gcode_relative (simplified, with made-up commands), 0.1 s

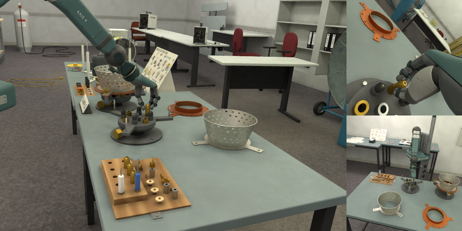R 410 548 102, 6 5 -100, 53 84 7, 13, tips 15 32 124, 24 60 125, 6 60 125. Base. Camera 1054 -402 459, -46 83 -32, 86 50 5

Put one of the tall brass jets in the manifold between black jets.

G91 G1 X1.2 Y1.4 Z9.1 A0.0 B0.0 C0.0 S33.7
M100 (thumb) 0.0 -4.4 0.0
M100 (index) 0.0 5.5 0.0
M100 (middle) 0.0 5.5 0.0
